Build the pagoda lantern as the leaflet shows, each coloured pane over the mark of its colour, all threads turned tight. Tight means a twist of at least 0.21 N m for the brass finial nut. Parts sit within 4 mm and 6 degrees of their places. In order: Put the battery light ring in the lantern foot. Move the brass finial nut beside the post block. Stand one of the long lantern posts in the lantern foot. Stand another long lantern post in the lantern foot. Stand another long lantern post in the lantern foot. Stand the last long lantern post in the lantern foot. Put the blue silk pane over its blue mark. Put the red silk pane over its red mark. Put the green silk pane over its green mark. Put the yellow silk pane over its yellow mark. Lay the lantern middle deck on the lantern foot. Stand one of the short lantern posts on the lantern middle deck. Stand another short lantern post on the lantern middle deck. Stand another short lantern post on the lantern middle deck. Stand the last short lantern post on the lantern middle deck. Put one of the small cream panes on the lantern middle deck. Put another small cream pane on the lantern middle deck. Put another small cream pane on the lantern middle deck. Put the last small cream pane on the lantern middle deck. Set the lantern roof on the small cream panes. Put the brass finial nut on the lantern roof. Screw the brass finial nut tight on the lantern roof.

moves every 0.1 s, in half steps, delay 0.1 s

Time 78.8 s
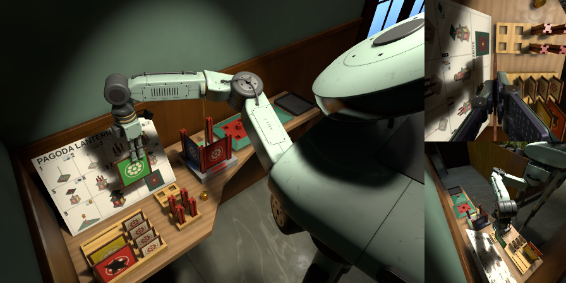C541 R436661425500600500561500421003e525613434

R566470584500502500500e559492510
R568470585e559494507
R566472584e551496505
R567472587e547494503
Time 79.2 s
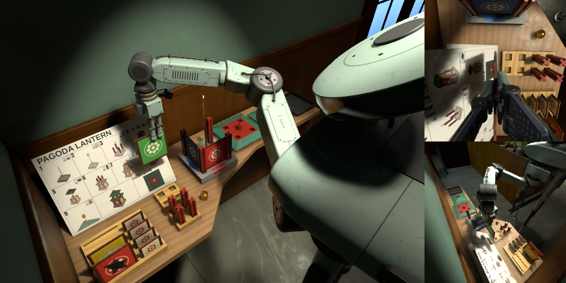C541 R450654443499600500560500420003e539611436

R566474584501502498500e538496502
R567474587e535496500
R565478586e531498500
R567480587e526498499
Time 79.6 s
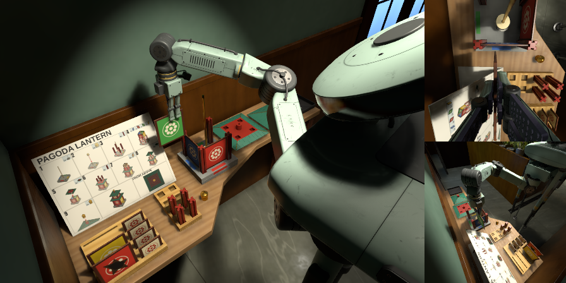C541 R463649460500600499560500420003e548611437

R566484584e521500501
R563494582501502498500e516504500
R556504573e511506502
R541514552
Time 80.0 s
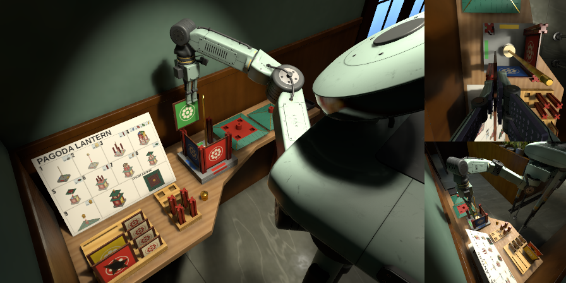C541 R479645481500600499559500420003e553611437

R521520527
R507514509
hold
hold
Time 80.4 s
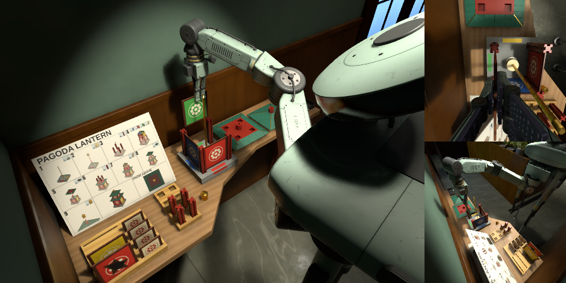C541 R485648488500600500559500419003e555613438

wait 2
R497506501
R496514500502502501500
R497522498
R500522500
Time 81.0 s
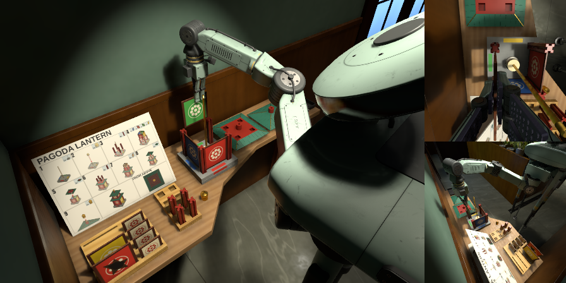C541 R484650488500600500559500419003e555614438

R500516500
hold
hold
hold
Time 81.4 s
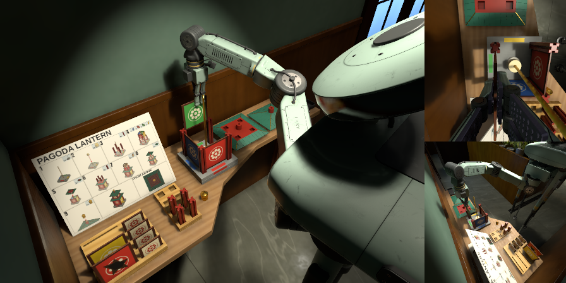C541 R484653488500600501558501419003e556615439

hold
R500512500
R500526500
R500544500e511516504
R500556500e513522505
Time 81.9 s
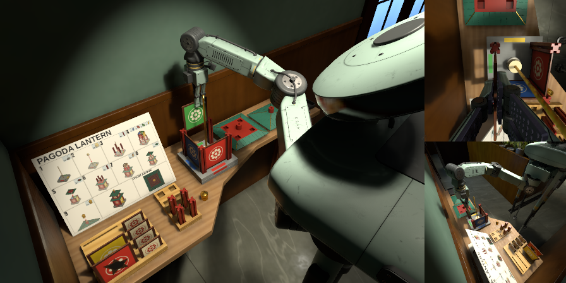C541 R484656488500600501558501419003e557617439

R502564501e511528509
R499566502e511534509
R500566500e512532507
R500564500e510530506
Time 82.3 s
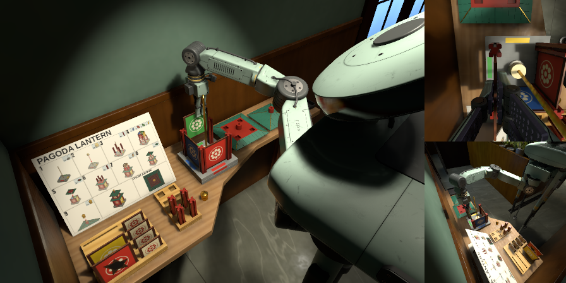C541 R484669488500600501558500419003e559623441

R500558500e509526505
R500552500e507524504
R500538500
R500522500
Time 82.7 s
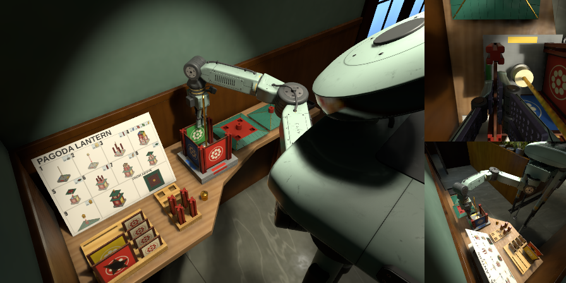C541 R484682488500600501558500419003e561629442

R500510500
hold
hold
R500502500500500500511
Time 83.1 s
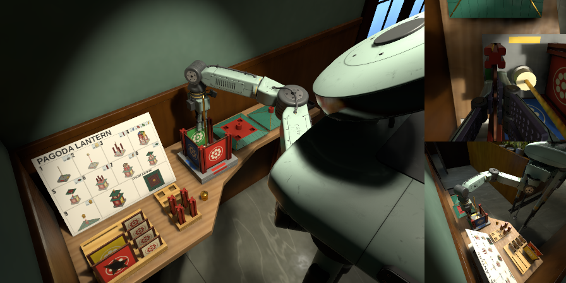C541 R484685488500600501558501419003e562630442

hold
hold
hold
hold
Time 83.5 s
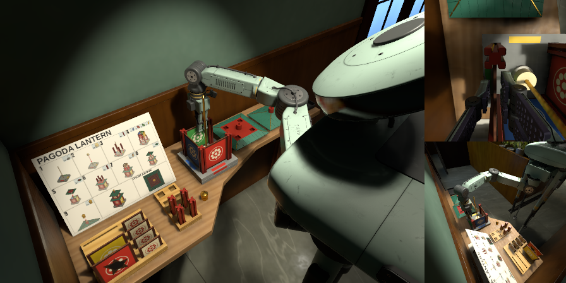C541 R484685488500600500558501419017e562631442

hold
R500492500
R500478500
R497454498
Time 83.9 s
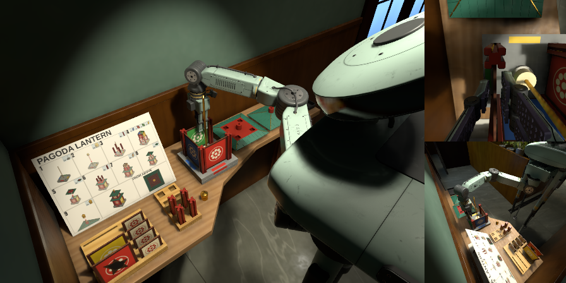C541 R484684488500600500558501419017e562630442

R493430496e487464495
R475428487500498500500e474460494
R448448474e454472498
R427476459500500500507e445488502
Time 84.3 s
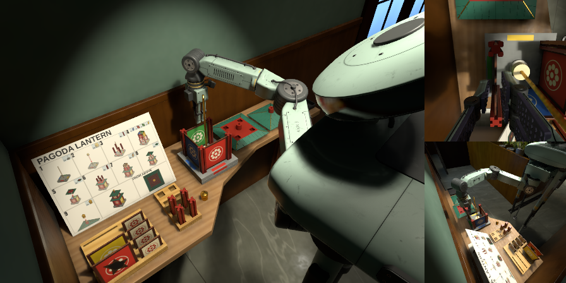C541 R483673488500600501558501419017e559624441

R417498444e448496501
R418508430500498500500e452496499
R424510420e457494498
R431510412
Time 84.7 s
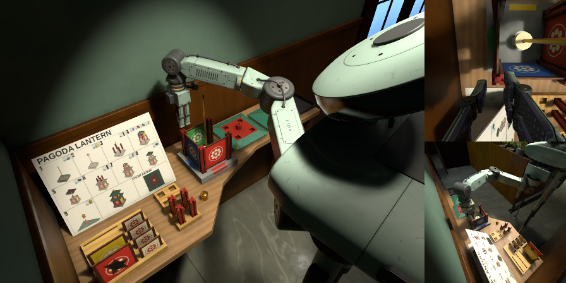C541 R465669475500600500559501420024e548622441

R441510408500500500500
R445510402e467498497
R448510399e466492494
R452510397e464496495
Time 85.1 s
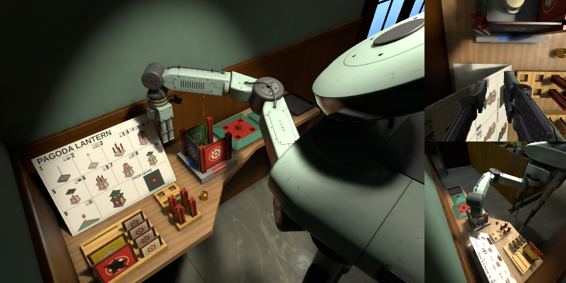C541 R451672455500600501560501420024e540622440

R457510397497498501500e462500494
R461512397e460498493
R463512399500498500500e457498490
R464510397e456496488
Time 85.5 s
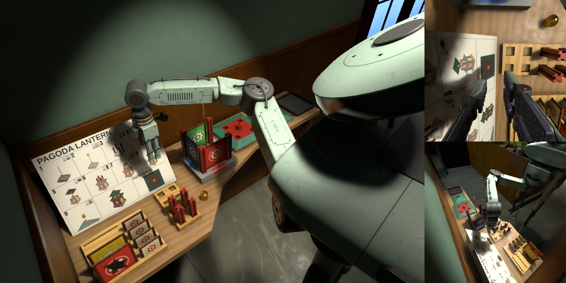C541 R442674432500600500560500420024e532621438

R464510392e451496485
R468510394e447498483
R469510393e445498479
R470510394e444498476
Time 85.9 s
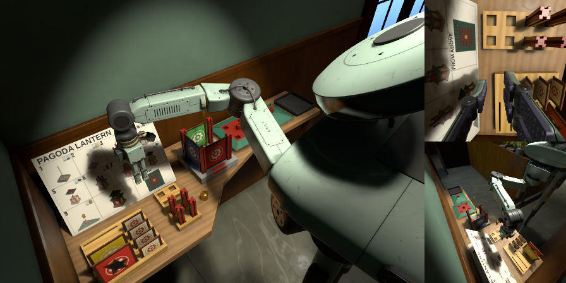C541 R434676409500600501561501421024e521620435

R471510392498498499500e442496472
R474510391
R474510391499498502500
R477510398e443500463
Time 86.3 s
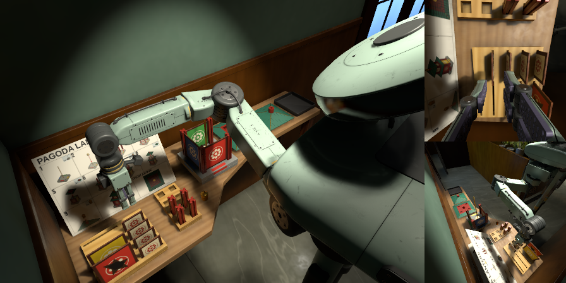C541 R428679386501600500561500421024e507619429

R479508411e448494462
R483506427
R487506441
R492504458
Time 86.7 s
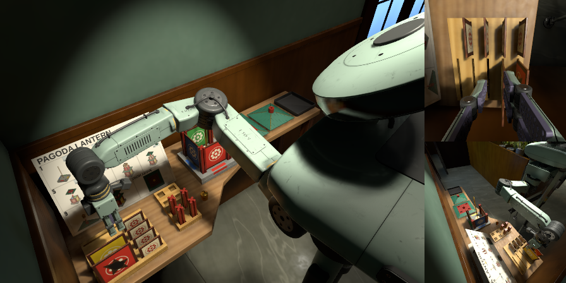C541 R424680366500600500562500421024e496619420

R497502482
hold
R500500500
hold
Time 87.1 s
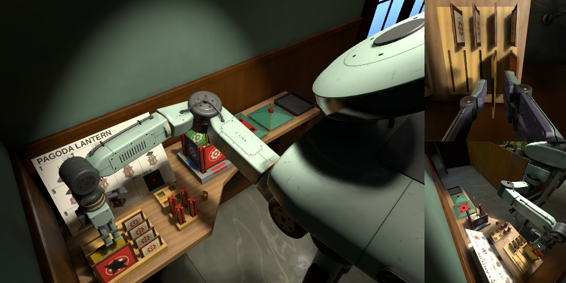C541 R423681360500600500562500421024e493619418

hold
R500514500500498500500
R499530497
R499542497
R500546500e496516502
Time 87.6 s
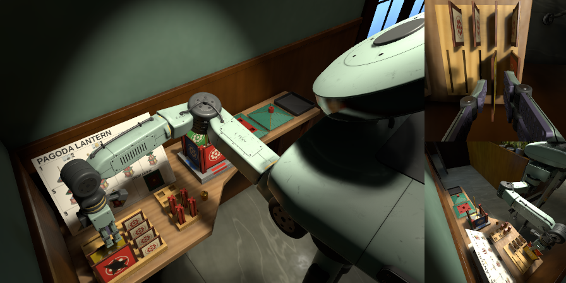C541 R423684360500600500563500422024e492621418

R499536502
R500520500499500502476
R500510500
R500504500500500500500
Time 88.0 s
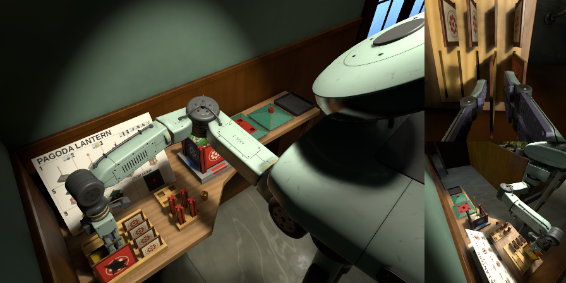C541 R423692360500600500563500422023e492624419

R500502500
hold
hold
R500486500
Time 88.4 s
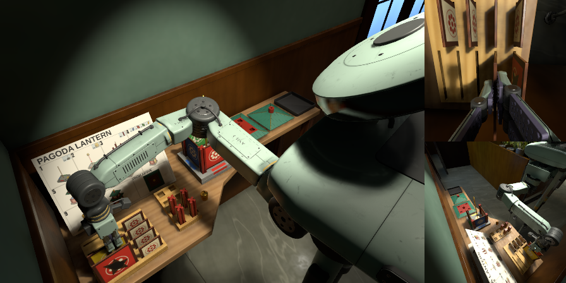C541 R423692360500600500563500422004e491624419

R500468500
R502442501500506500500
R505420503500514500500e513454494
R512402507500520500500e520442493
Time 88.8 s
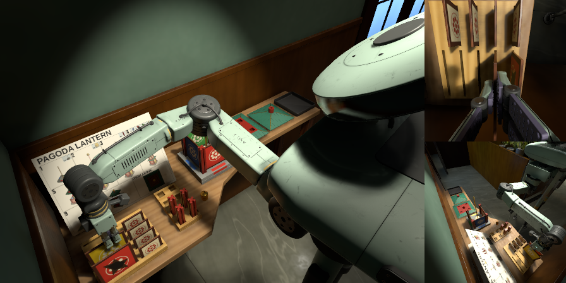C541 R423688360500600500562500422003e492622419

R522398513500526500500e524462503
R535402523500530500500e530480516
R549412531499530497500e543476521
R561422541499532497500e561462523
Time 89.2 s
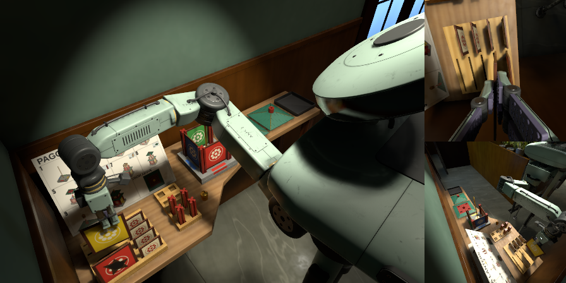C541 R428664363499600500546500411003e498613420

R570432547501534498500e575462526
R579448552501532498500e584470531
R585458556501530498500e593476532
R589470558499528497500e600486532
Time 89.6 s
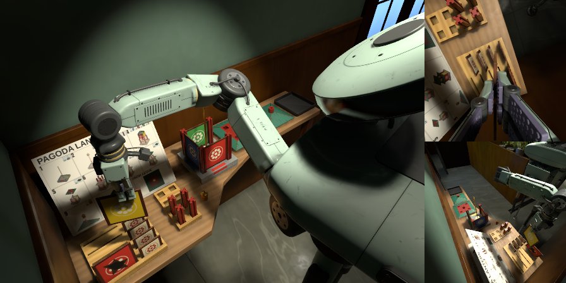C541 R442649373499600500523500403003e514606426

R591478559499528497500e602494528
R592486560499528497500e607502527
R592492560499526497500e606508521
R593498563499524497500e609514516
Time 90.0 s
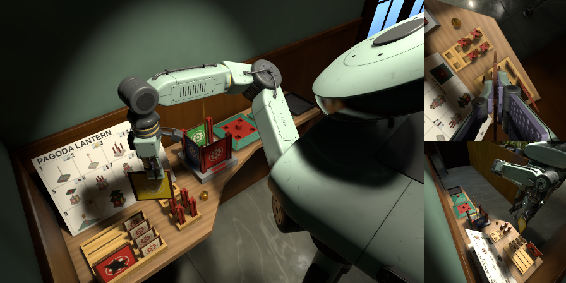C541 R462644385499600500503500400003e536604432

R593500563499524497500
R590500563501524498500e609518500
R588502564501524498500e614510489
R585502567499524497500e608516483
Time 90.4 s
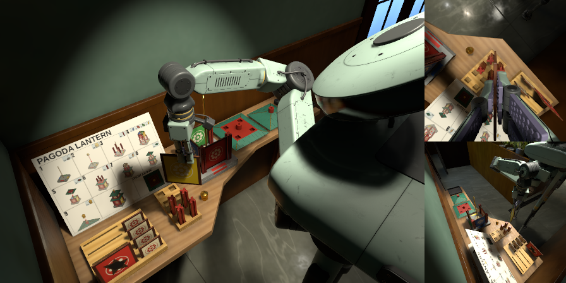C541 R481643399499600500484500401003e561608435

R584500574499526497500e602526482
R578502577501526498500e591524477
R574502579501526498500e587512468
R570500586501528498500e582494456
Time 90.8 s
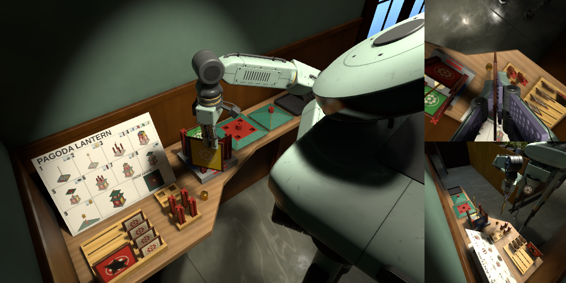C541 R499643415499600500466500406003e583612431

R558500593500528500500e564482455
R544500598500528500500e538490471
R531500605501528498500e512500491
R509502606503526499500e489500507
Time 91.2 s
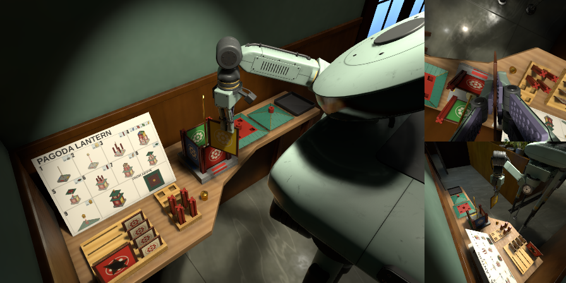C541 R512643435499600499447499415003e597611423

R491502609503526499500e468496518
R480502607503524499500e454496526
R474506606503524499500e449498528
R474510598504524500500e447500526
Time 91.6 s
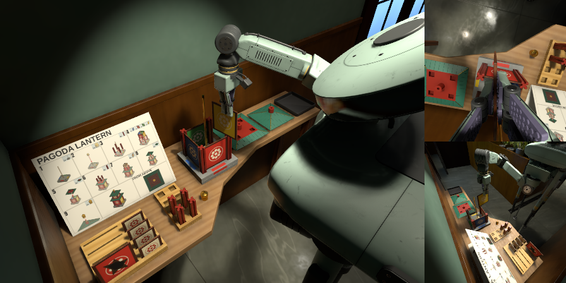C541 R512643458500600498431499427003e591611427

R475516588504522500500e450504526
R481520559503516499500
R487522534502512501500
R492514514
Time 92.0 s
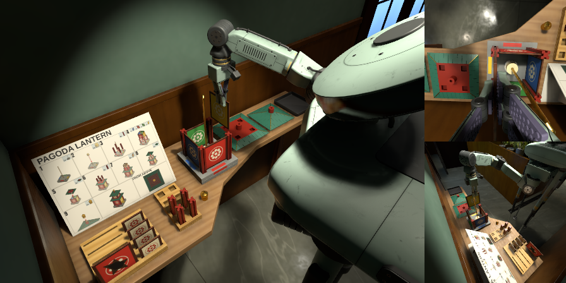C541 R507646476501600499421500439003e580612432

hold
hold
hold
R498506499
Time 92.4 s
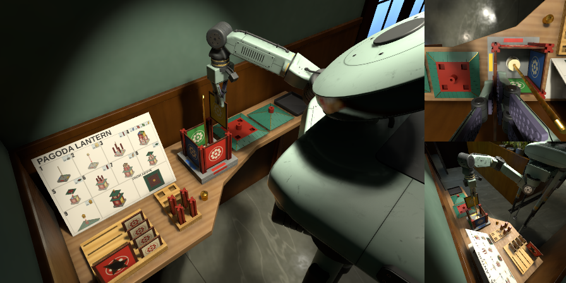C541 R506648478500600500419500441003e580613432

R498514499
R497522501
R499524502
R500514500
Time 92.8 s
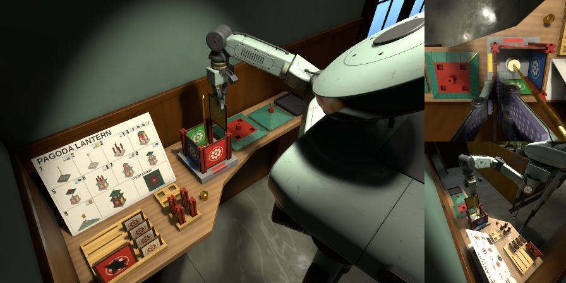C541 R506650478500600500419500441003e580614433

R501504498502500501500
hold
R500500500
R499502502
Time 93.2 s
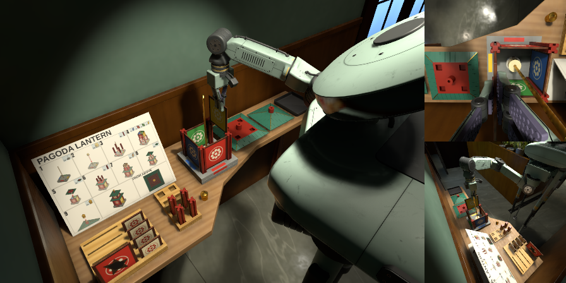C541 R506653478499600501419500441003e581615433

R500512500
R500526500
R500544500e508514502
R500556500e510520503
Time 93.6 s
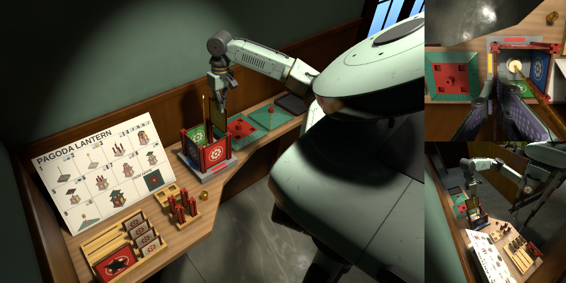C541 R506656478499600500419500441003e582617433

R500564500e511528504
R500566500e511532504
R502566501e509532505
R500564500e509532505
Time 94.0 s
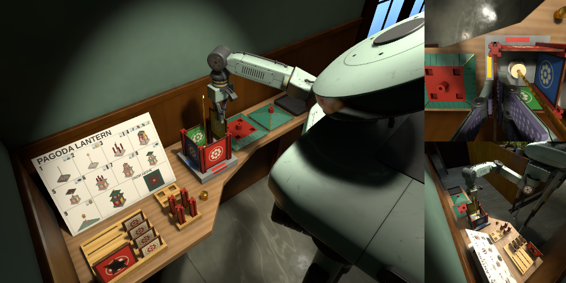C541 R506667478499600500419500441003e584622434

R500556500e507528504
R501552498e505524503
R500536500
R500522500
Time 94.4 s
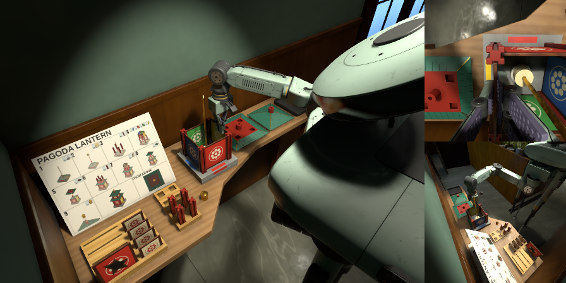C541 R506682478499600500419500441003e585628435

R500512500
hold
hold
R500502500500500500511
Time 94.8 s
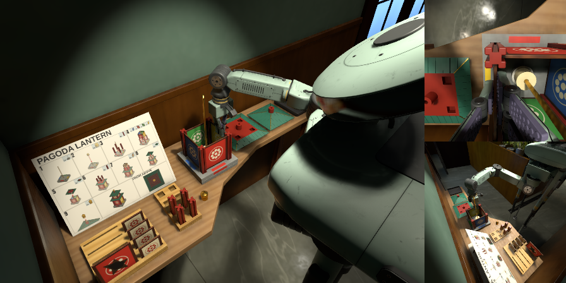C541 R506685478499600500419500441003e586630435

hold
hold
hold
hold
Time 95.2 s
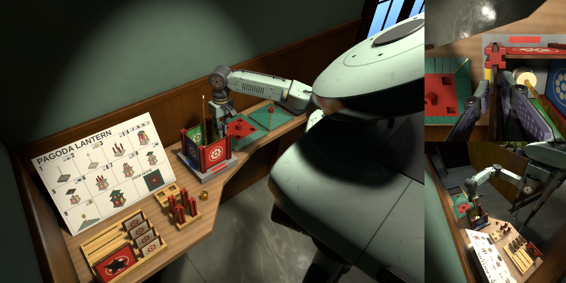C541 R506685478499600500419500441017e586630435

hold
R500492500
R500480500
R502460501502498501500
R504442505505494503500
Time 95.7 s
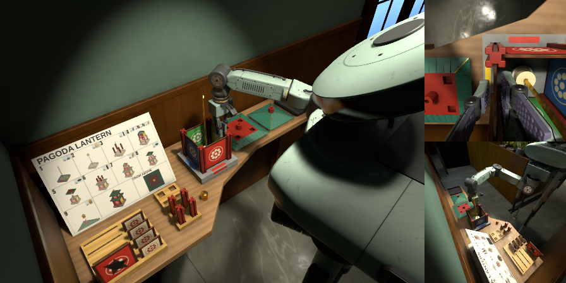C541 R506683478499600500419500441017e586629435

R514444520509490508500e517476487
R531466542515486514500e537494480
R546498563519482516531e550520479
R555524575517482515500e548540482
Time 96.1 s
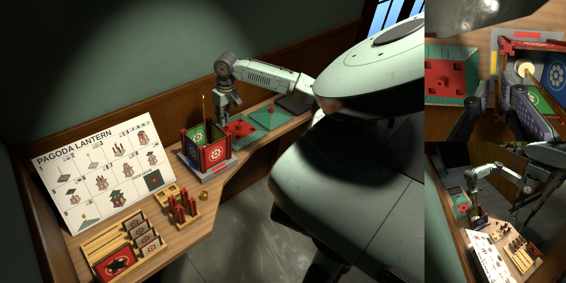C541 R509672483493599508424500435017e590626432

R559538580517482515500e545550483
R559544580516482516500e541552482
R558548579516482516500
R555550580515482518500
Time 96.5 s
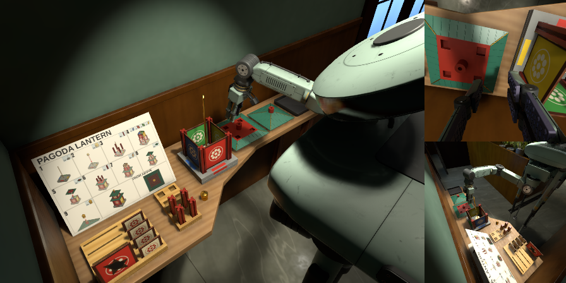C541 R521679499480596517434499425040e599635429

R546558572515484518500
R532566559515484518500e514566488
R518562541512486514500e508554491
R504546524508492510500e501542494
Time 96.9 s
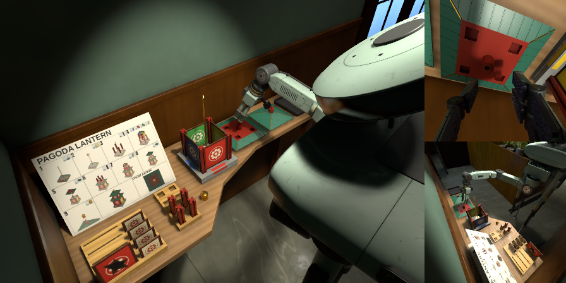C541 R531692515464591523444499417048e603650427

R497530510506496506500e503524495
R496512502e501512498
Re501506498
hold
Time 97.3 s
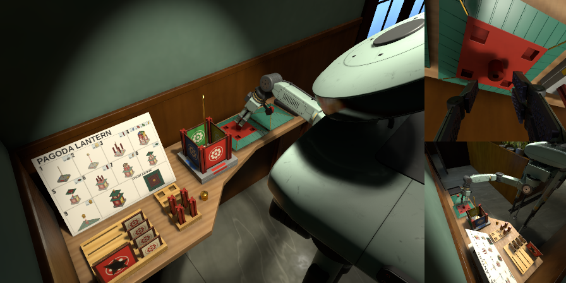C541 R532699518459588525448500415048e604656426

hold
hold
R496514502
R492528505
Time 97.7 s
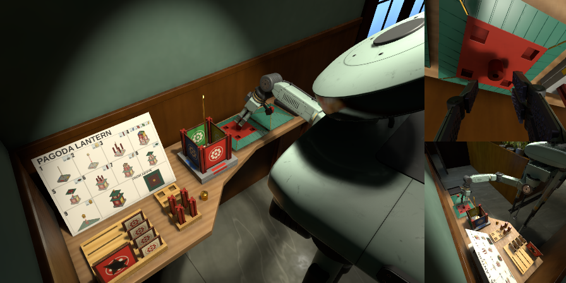C541 R532699518459588526448500415048e604656426

R489538507
R489540507502498501500
R491534504e495514501
R496520502500500500466
